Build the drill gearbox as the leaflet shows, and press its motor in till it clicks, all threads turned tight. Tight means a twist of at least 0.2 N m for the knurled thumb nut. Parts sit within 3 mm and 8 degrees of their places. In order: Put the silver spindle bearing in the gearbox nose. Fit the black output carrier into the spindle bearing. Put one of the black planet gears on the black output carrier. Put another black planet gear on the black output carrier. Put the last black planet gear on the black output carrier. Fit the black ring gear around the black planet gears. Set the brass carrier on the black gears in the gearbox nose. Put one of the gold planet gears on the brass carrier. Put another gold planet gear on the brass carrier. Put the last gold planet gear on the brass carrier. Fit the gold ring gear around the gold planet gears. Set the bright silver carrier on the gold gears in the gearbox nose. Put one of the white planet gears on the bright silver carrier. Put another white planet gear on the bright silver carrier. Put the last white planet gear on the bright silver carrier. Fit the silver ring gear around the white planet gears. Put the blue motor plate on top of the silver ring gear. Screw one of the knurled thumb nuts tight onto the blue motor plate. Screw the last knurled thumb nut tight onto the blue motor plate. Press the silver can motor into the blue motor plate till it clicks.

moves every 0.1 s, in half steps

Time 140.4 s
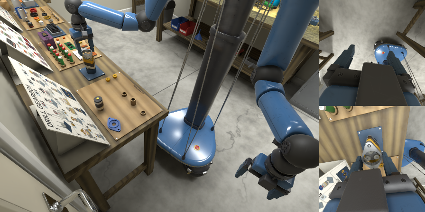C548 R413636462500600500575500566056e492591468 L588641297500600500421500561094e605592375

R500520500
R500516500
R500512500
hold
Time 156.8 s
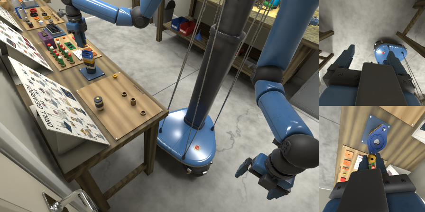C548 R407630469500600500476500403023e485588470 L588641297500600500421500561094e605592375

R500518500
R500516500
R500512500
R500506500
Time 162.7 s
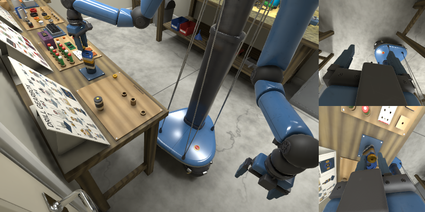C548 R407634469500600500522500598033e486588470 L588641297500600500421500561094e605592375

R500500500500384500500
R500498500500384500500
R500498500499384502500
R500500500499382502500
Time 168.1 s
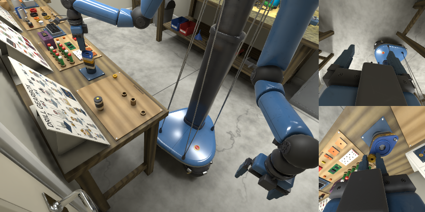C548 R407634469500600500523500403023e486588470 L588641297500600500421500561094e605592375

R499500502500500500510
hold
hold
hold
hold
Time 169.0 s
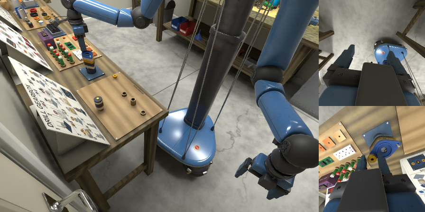C548 R407634469500600500554500416033e486588470 L588641297500600500421500561094e605592375

R500500500500386500500
R500500500500384500500
R500500500500382500500
R500500500500382500500
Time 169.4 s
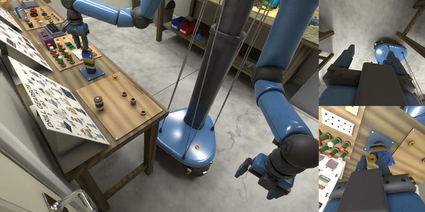C548 R407634469500600500599500489033e486588470 L588641297500600500421500561094e605592375

R500500500500384500500
R500498500500384500500
R500498500500384500500
R500500500500384500500
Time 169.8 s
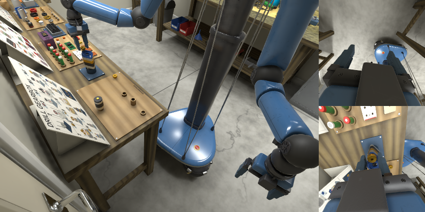C548 R407634469500600500571500571033e486588470 L588641297500600500421500561094e605592375

R501500502500384500500
R501500502500382500500
R500500500500384500500
R500500500500384500500
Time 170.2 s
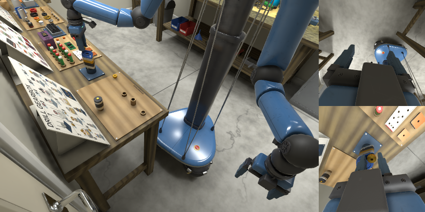C548 R407634469500600500489500599033e486588470 L588641297500600500421500561094e605592375

R500498500500382500500
R500498500500384500500
R500500500500384500500
R500500500500384500500
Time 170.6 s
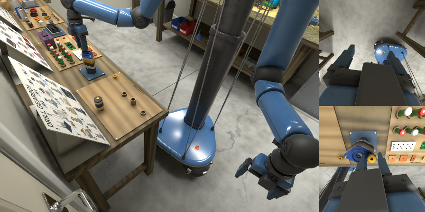C548 R407634469500600500415500553033e486588470 L588641297500600500421500561094e605592375

R500500500499384502500
R500498500499384502500
R502498501500384500500
R502500501502382501500
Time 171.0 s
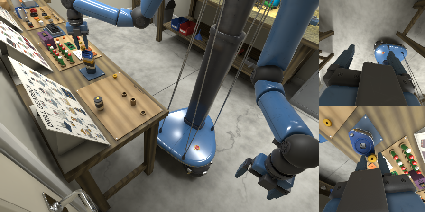C548 R407634469500600500406500466033e486588470 L588641297500600500421500561094e605592375

R500500500502384501500
R500500500500384500500
R500500500500384500500
R500500500500402500500
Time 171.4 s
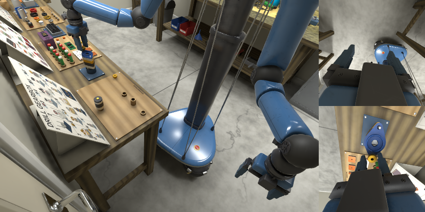C548 R407634469500600500466500406033e486588470 L588641297500600500421500561094e605592375

R500500500500446500500
hold
hold
R500498500500502500478
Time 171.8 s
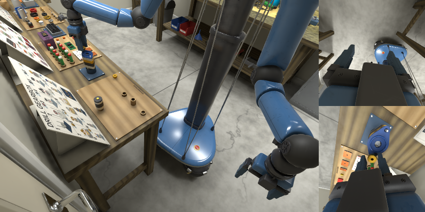C548 R407634469500600500480500402033e486588470 L588641297500600500421500561094e605592375

hold
hold
hold
hold
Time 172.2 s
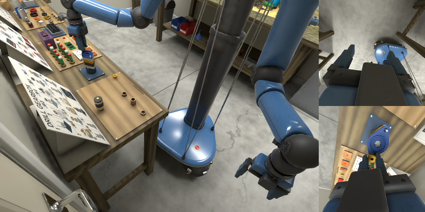C548 R407634469500600500479500402022e486588470 L588641297500600500421500561094e605592375

hold
R502500501500502500500
R502500501500540500500
R502500501500588500500
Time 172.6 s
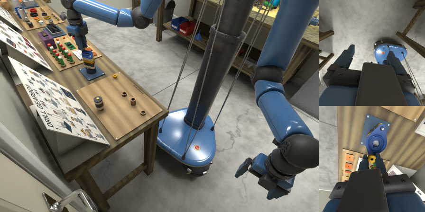C548 R407634469500600500458500409022e486588470 L588641297500600500421500561094e605592375

R499500502500610500500
R499500502500616500500
R499500502500616500500
R500500500500616500500
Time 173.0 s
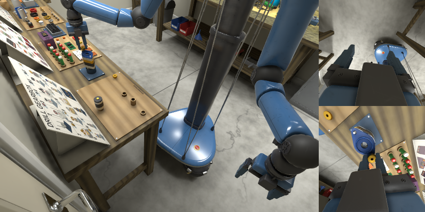C548 R407634469500600500406500465022e486588470 L588641297500600500421500561094e605592375

R500500500500618500500
R500500500500618500500
R499500502500616500500
R499500502500616500500
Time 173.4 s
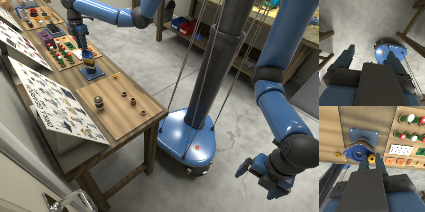C548 R407634469500600500421500561022e486588470 L588641297500600500421500561094e605592375

R499500502500616500500
R499500502500616500500
R499500502500616500500
R500500500500618500500
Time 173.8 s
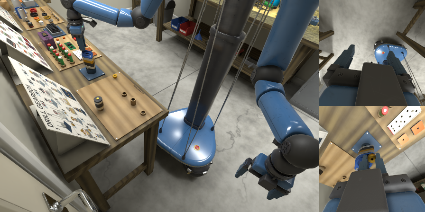C548 R407634469500600500498500600022e486588470 L588641297500600500421500561094e605592375

R500500500500618500500
R499500502500616500500
R499500502500616500500
R499500502500618500500
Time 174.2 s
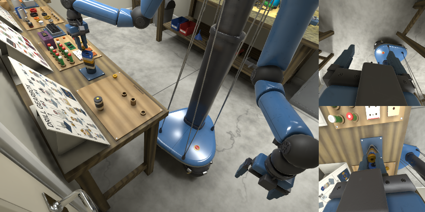C548 R407634469500600500569500572022e486588470 L588641297500600500421500561094e605592375

R499500502500616500500
R499500502500616500500
R499500502500618500500
R499500502500618500500
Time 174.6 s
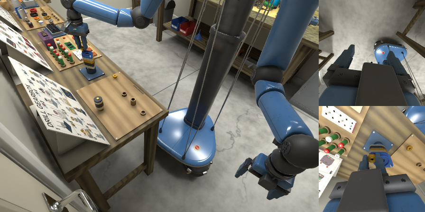C548 R407634469500600500600500490022e486588470 L588641297500600500421500561094e605592375

R499500502500616500500
R499500502500616500500
R499500502500616500500
R499500502500614500500
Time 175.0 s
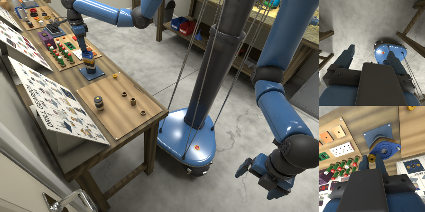C548 R407634469500600500545500411022e486588470 L588641297500600500421500561094e605592375

R499500502500578500500
R499500502500530500500
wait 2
R499500502500498500511
hold
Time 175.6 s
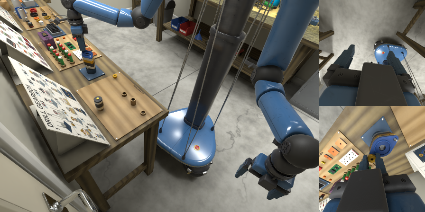C548 R407634469500600500523500403022e486588470 L588641297500600500421500561094e605592375

hold
hold
hold
R502500501500500500500
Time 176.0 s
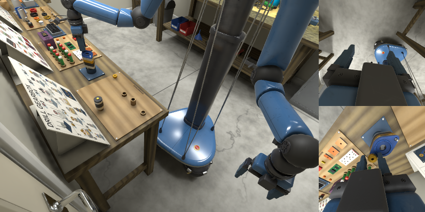C548 R407634469500600500523500403033e486588470 L588641297500600500421500561094e605592375

R502500499500482500500
R501500498500436500500
R500500500500398500500
R500500500500384500500
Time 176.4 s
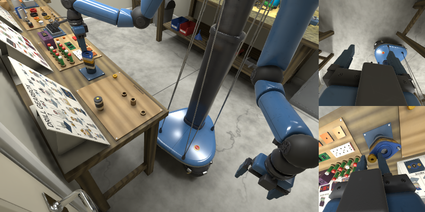C548 R407634469500600500563500422033e486588470 L588641297500600500421500561094e605592375

R500500500500384500500
R500498500500384500500
R500498500500382500500
R500498500500382500500
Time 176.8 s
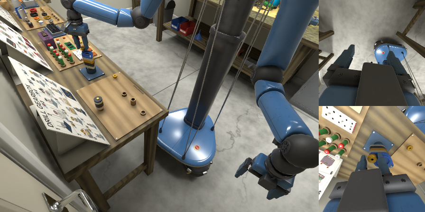C548 R407634469500600500600500501033e486588470 L588641297500600500421500561094e605592375

R502500501500384500500
R500500500500384500500
R500500500500384500500
R500500500500384500500
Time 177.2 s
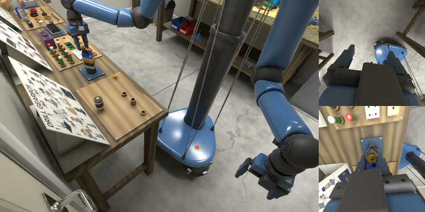C548 R407634469500600500562500578033e486588470 L588641297500600500421500561094e605592375

R500500500500384500500
R500500500500382500500
R500498500500382500500
R502498501500384500500
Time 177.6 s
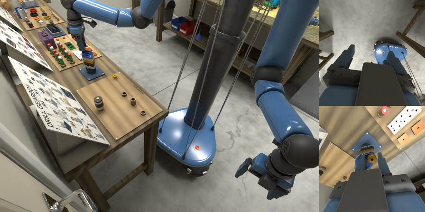C548 R407634469500600500477500597033e486588470 L588641297500600500421500561094e605592375

R502500501500384500500
R499500502500384500500
R499500502500384500500
R500500500500384500500
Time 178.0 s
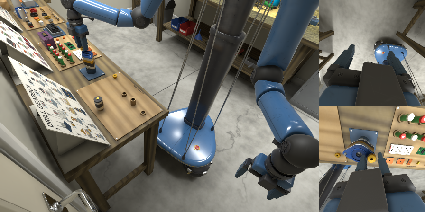C548 R407634469500600500410500543033e486588470 L588641297500600500421500561094e605592375

R500500500500384500500
R500498500500384500500
R500498500500384500500
R500500500500382500500
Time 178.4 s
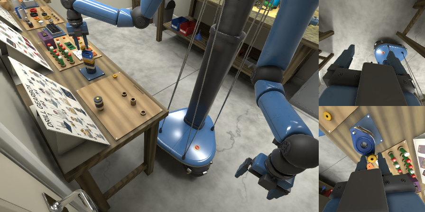C548 R407634469500600500410500456033e486588470 L588641297500600500421500561094e605592375

R500500500500382500500
R500498500499384502500
R500498500499402502500
R502500501500448500500
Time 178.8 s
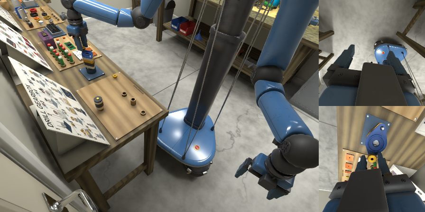C548 R407634469500600500473500404033e486588470 L588641297500600500421500561094e605592375

hold
hold
R500500500500500500478
hold
hold
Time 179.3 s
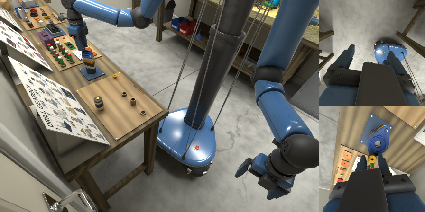C548 R407634469500600500480500402033e486588470 L588641297500600500421500561094e605592375

hold
hold
hold
R500500500500504500500
